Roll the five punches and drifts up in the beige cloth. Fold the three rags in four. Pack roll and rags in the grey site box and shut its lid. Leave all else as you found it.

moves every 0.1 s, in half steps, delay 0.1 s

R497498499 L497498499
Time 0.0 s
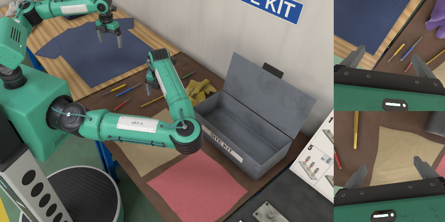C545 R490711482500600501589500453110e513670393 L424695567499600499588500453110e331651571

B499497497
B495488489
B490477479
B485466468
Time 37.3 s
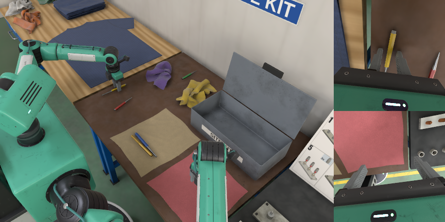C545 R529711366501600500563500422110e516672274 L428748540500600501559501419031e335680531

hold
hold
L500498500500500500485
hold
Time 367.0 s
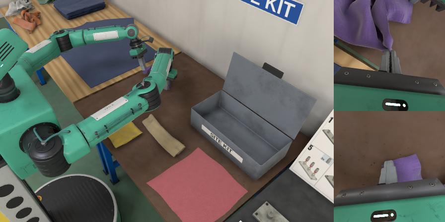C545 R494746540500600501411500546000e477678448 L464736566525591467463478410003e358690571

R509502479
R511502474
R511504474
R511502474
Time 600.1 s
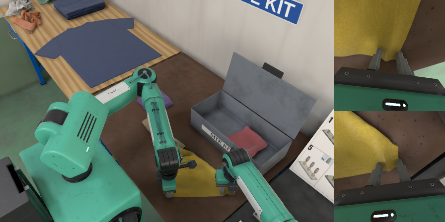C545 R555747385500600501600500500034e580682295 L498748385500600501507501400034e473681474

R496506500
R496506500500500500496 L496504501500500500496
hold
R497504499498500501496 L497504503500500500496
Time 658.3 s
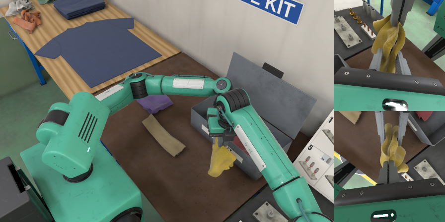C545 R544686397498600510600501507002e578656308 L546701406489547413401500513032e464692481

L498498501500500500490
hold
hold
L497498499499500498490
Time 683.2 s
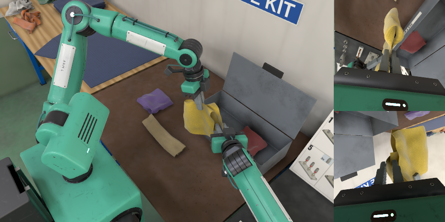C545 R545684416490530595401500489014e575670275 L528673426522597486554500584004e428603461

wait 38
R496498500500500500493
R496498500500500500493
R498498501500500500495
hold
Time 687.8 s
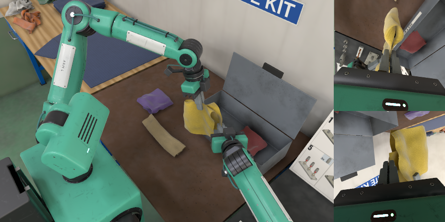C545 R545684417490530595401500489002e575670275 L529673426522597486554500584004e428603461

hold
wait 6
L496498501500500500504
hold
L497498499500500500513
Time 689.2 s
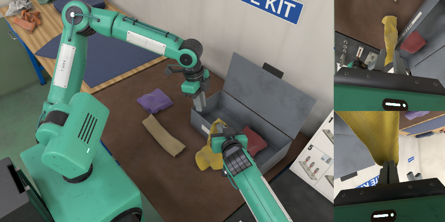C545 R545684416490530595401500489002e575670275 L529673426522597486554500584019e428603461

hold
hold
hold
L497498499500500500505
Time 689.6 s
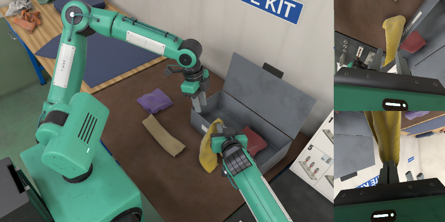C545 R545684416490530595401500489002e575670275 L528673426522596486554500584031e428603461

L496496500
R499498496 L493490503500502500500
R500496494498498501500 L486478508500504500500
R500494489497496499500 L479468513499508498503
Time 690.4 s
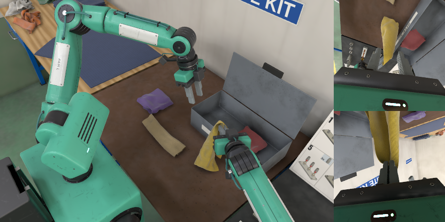C545 R546682413486533593401500485002e573668271 L523664430523596484561499579039e421603464

R502490488497494499500 L483488511501516497500
R500490489497494499500 L486496508501516497503
R499490487496494500500 L487500505500518496500
R497488488496494500500e497494493 L485502506500518496504
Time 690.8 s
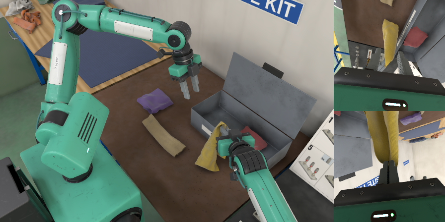C545 R546681410482536592402500481002e572667268 L520662432523596481571497571042e417606468

R498486490497494499500 L485502506502520495500
R500484489497494497500 L486500508502522495500
R500484489495494498500 L488502507502522495500
R498482490496494500500 L487504505502522495500
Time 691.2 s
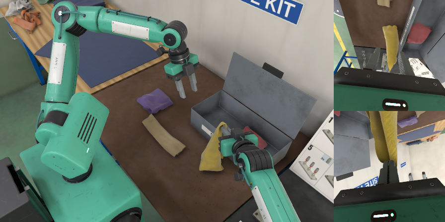C545 R547678407479539590403500477002e571666267 L517662434523595479581493558043e415609473

R497480488497494499500 L487504505502524495500e493514516
R497480488497492497500 L487504505503526492503
R499480487495492498500 L487504505503528492500
R500480489495494498500 L488506507503528492500
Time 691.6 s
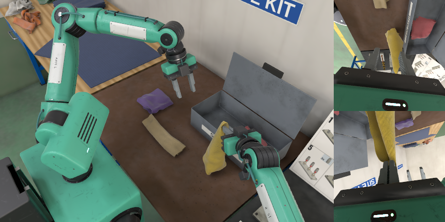C545 R547674405475542587404501472002e571666266 L515663435524594476590488541046e413612476

R498480490495494498500 L490506506503528492500
R498478490495494498500 L489506504503528492500
R498478490496494500500 L488506503503528492500
R498478490496492500500 L490506502505528490500e495518515
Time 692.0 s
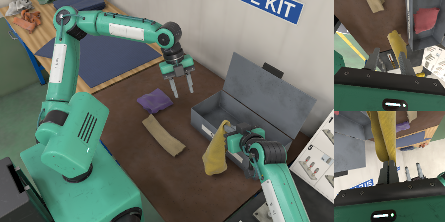C545 R547670402471546584405500468002e571665266 L513665436524593473596481521046e411618481

R498478490495492498500 L491506504505530490500e494518513
R498478490497494497500 L491506504505530490500
R498478490497494497500 L491508504505530490500
R498478490495494498500 L491508504505530490503
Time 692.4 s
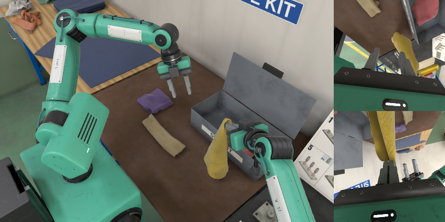C545 R548665400467549581407501462002e571664266 L511667437525592470596472494046e410623485

R498480490495494498500 L493508503505528490500
R498480490496494500500 L493508503505528490500
R498480490496494500500 L492508501504530488500
R497482493497494497500 L494508500504530488500e496518512
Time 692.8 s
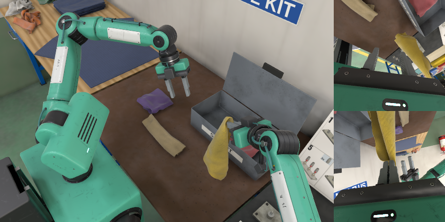C545 R548661398465552577409500459002e571663267 L510669438526591468590466475049e409627488

R498482494497496497500 L494508502504528488500
R497482493495496498500 L494508500504526488500
R497484493495496498500 L494508500506526487500
R498488494497496499500 L496504501505520490500
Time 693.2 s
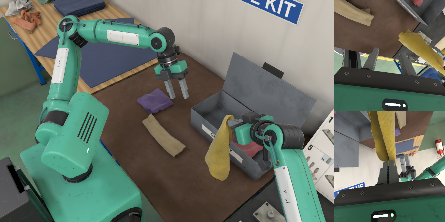C545 R548657397463556574410500456002e571661269 L510671438527590465579458455049e408632491

hold
L499498498500502500500
hold
L497500499
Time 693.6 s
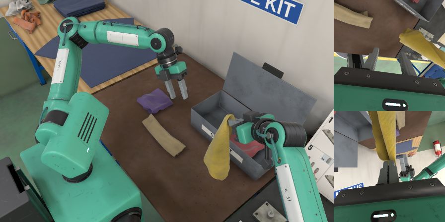C545 R548656396462556573411500454002e571660269 L510672439528589464574457449049e407634492

hold
hold
hold
L497500497
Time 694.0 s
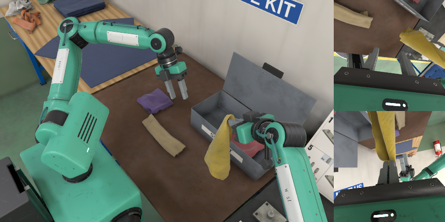C545 R548657396462556573411500454002e571660269 L510672439528589464575457449049e408634492

hold
hold
hold
hold
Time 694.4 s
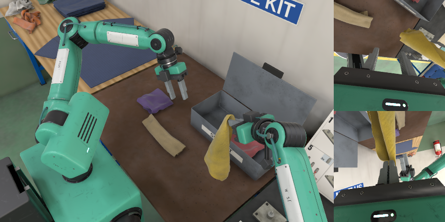C545 R548657396462556573411500454002e571660269 L509672438528589464575457449049e407634492

hold
hold
R499494496499498498500 L496502501502510493500
R498488494497496497500 L496506501504522488503
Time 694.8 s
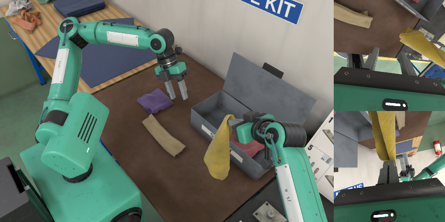C545 R548656396462556573411500454002e571660269 L509672438528589464574456448049e407634492

R496486495 L497508499504526488500
R499488496497496499500 L497508499503526486500
R498488494497496497500 L499510498504526483500e495518509
R498488494497496497500e498484507 L499512498504526483500
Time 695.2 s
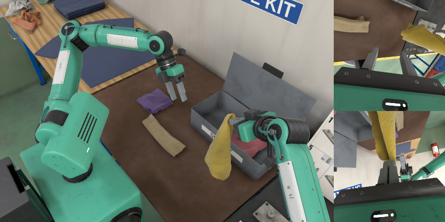C545 R548654395461559571412500452002e572659270 L509674438530587460557450434052e407638494

R498488494497496497500e498484507 L499512496503526481500
R498488494495496498500e502492510 L501514497503528481500
R496490495495496498500 L503514497505528479500
R498490494497496497500 L503516497505528479503
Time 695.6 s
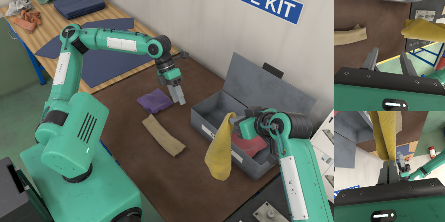C545 R548652394460562568414500449002e571657271 L510678438533583456534446423052e406643496

R498488494497496497500 L500516496505528479500
R498488494497496497500 L500516494504526477500
R498490494497496497500 L502516495503526475500
R498490494497496497500 L502518495505528474500
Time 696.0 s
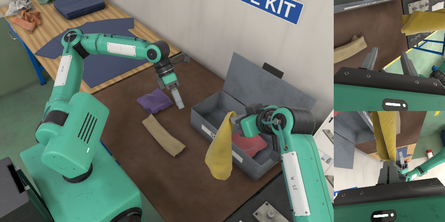C545 R548650393460565565415500447002e571655273 L511682437538578450504445417055e404652499

R498490494497496497500 L504518494505528474500
R498490494497496497500 L504518494505526474500
R498490494497496497500 L504518494505524474500e496526506
R496490495497498497500 L504518494505524474503
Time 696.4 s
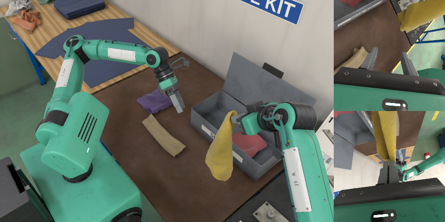C545 R548648392459567562417501445002e572654274 L512686436542572445479449417055e403659501

R496490495495498498500 L502518493507522474500
R499490496496496500500 L502518493507522474500
R499490496497496499500 L504516494505522474500
R499492496497496497500 L504516494505520474500
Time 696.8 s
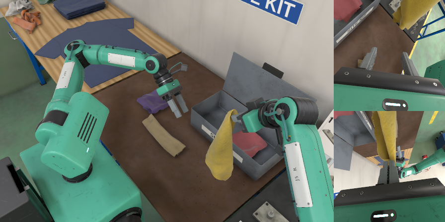C545 R548646391459570559418500443002e572652276 L513690435546566441455459420058e402665502

R498492494 L504516494505518474500
R498492494499498496500 L504516494506516476500
R499492496497498497500 L504514494506516476500
R497492497497496499500 L502514495506516476500
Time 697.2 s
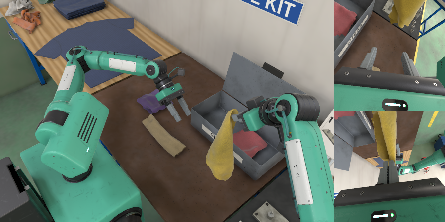C545 R548645390459572557419501441002e572651277 L514694433550559436438472426058e401672503

R497494497497496499500 L502514495505512479500
R499494496 L502512495505512481503
R499494496499498498500 L502512495505510481500
R499494496499498498500 L502510495504508483500e500516500
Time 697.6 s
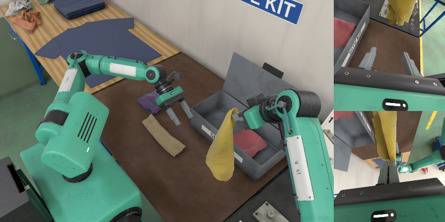C545 R548644390459573555420500440002e572649278 L515697433552553433427486433061e401679503

R497496497497498499500 L500508496503508486500e502510499
R497496497 L500506496503508486500
R497496499499500498500 L501506497502506488500
L501504497502504493500
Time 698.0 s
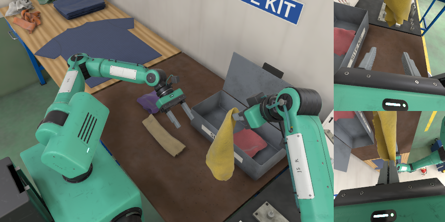C545 R548643389459574553421500439002e572649279 L516700432554549431423496437061e400682503

L499502496500502496500
R499498496500498500500 L499502496501502497500
hold
hold
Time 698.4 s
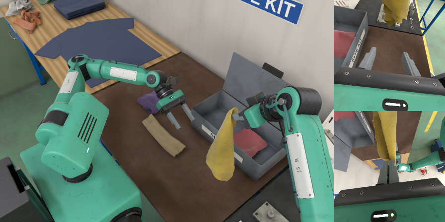C545 R548643389459574553421500438002e572649279 L516701431554548431421499438061e400684503

R497498499
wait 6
L499496498
hold
hold
hold
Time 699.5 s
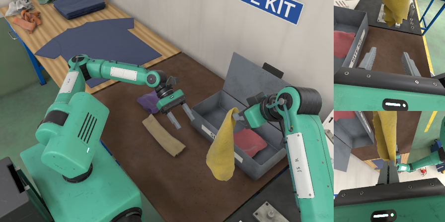C545 R548643389459574553421500438002e572649279 L516700431554548431421499438061e400684503

hold
R497498499499498498500 L499498498
R497500499500494496500 L499498498499502498500
R497500499502492493500 L499498498
R497500499501492491500 L501498497500502500500
R497500499500490489500 L501496497500504500500
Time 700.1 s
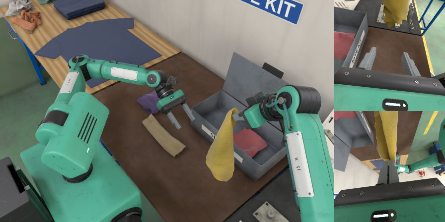C545 R548643389459575552423503436002e572648280 L517700431554547430421500439061e400684503

R498502501502486488500 L501496497
R498502501502484488500 L504498499499504498497
R498502501501482487500 L503496497499506498497
R496502501502482484500e500488515 L503496497498506501500
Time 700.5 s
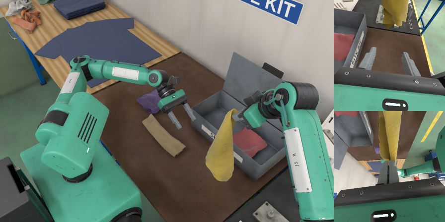C545 R548644390461579548432510427002e572647284 L518700431551546428419500442058e403685503

R496502501502480484500 L503496497498504501500
R496502500502478482500 L503496497499504498500
R496504501502476482500 L503496497499506498500
R496504501502474482500 L505496496497508499500
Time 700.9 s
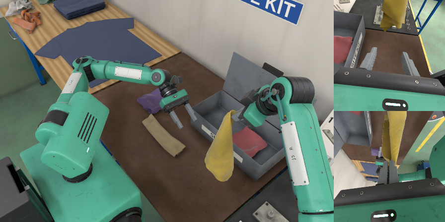C545 R548645390464583543444518419002e572646286 L519699430549546426417499445058e405686503

R496504501502474482500 L505496496498506501500
R496504501500474483500 L505494496500506500500
R496502501500472483500 L504494494499508498500
R496504501500470483500 L505496496497508499497
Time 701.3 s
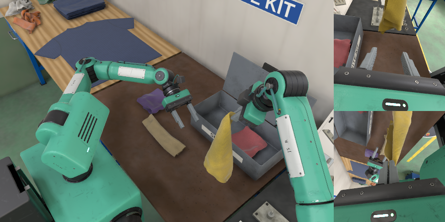C545 R547646391468587537464525410002e573645290 L520699430545545423414499449058e408687503

R496504501500470483500 L505496496497506499500
R496504501500470483500e500492522 L505494496497506499500
R496504501500470483500 L505494496499508498500
R496502501499470486500 L505496496499508498500
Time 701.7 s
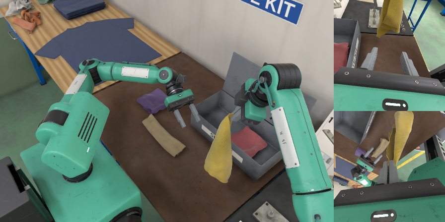C545 R547647391472591529490527404002e573644295 L522698429541543419411499454055e411689503

R496504501499468486500 L507496495497508499500
R496504501497468486500 L507494495497506499500
R498504501497470486500 L505494496499506498500
R496504501497472488500 L503496497499506498497
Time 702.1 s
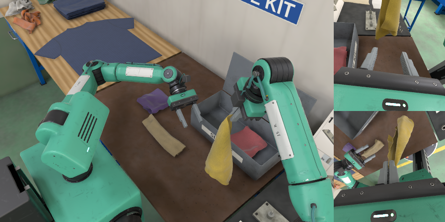C545 R547648392476595521516525405002e573643301 L523697428537541417409499459055e415690502

R496504501497470488500e497494520 L504496494497508499500
R496504501496472491500e493484514 L505496496497508499500
R496502500496472491500e490476508 L505494496499506498500
R496502501496474491500e489474504 L502494495499506498500
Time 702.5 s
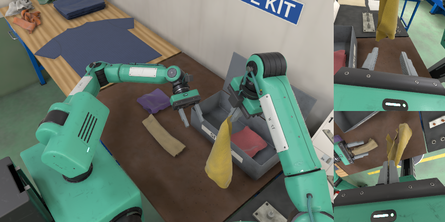C545 R546650393481597513541520411002e572639305 L525697428532540414406500465052e419691501

R498502501497476493500e487474505 L503496497
R498502501497476493500e487476505 L503498497497504499500
R497502499498478494500 L503496497497506499500
R496502500496482495500e493486509 L503496497
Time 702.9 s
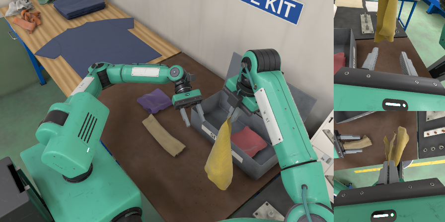C545 R546650393485598508557515419002e570635305 L526696427529538412405500468052e421692501

R498502501496484495500e490480506 L503496497500504500500
R497500499499484496500
R497500499499488498500e497494508 L501498497499502498500
R497500499497490499500 L501498497499502498500
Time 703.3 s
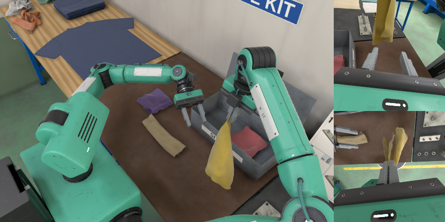C545 R546651394487599504567512427002e568632306 L526695427527538411404500471052e423692500

L499498498
R497498499499496498500e494490502
R497498499e494488500 L499498498
R497498499
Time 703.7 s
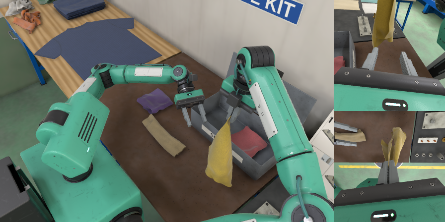C545 R546651394488599502571510431002e567630307 L527695427526537411404501472052e424693500

hold
hold
hold
hold
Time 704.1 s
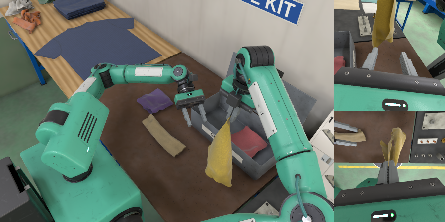C545 R546651394488599502572510431002e567629307 L527695427526537411404501472052e424693500

hold
hold
hold
hold
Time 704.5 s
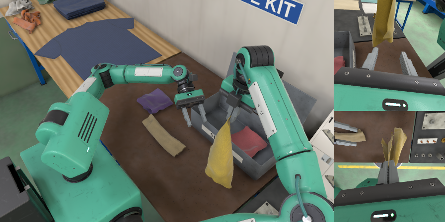C545 R546651394488599502572510431002e567629307 L527695427526537411404501472052e424693500

hold
hold
R499498498500498500500 L500498496500502500500
R499496498500496500500 L502498493500504500497
R497494499500492500500e498496505 L504496488498506501500
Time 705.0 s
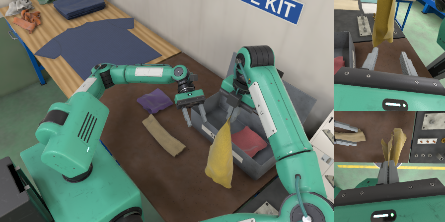C545 R546651394488599501572510432002e567629307 L527695426525537411404500473049e425693500

R497492499500488500500e493490503 L505494485498510501500
R497488499500486500500e493488503 L507494480497512499500
R499488498502484499500e493488505 L508494477497512499500
R499488498501482497500 L509494475498514501500
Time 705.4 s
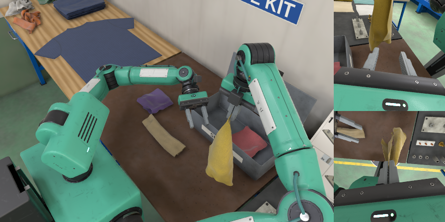C545 R546650394488599500578510438002e566627307 L529694423518535408402500480049e430694498

R497486497499480498500 L509492475498514501497
R497486499500478500500 L511492474497514499500e542498486
R497486499500480500500 L512492476497514499500
R499488498500482500500 L509492475497514499500
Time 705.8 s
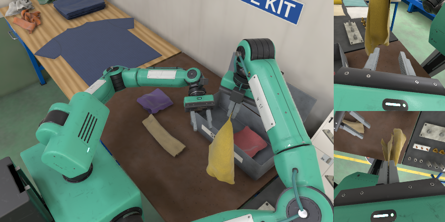C545 R546647394488599499587510451002e565627308 L531693417508534406400500491046e438694496

R499488498500482500500 L508492476496514500500e539514480
R497488499500484500500 L507494480496512501500e537522479
R497490499500488500500 L505496485498510501500e531520481
R497494499500492500500 L502498488499506498500e522520485
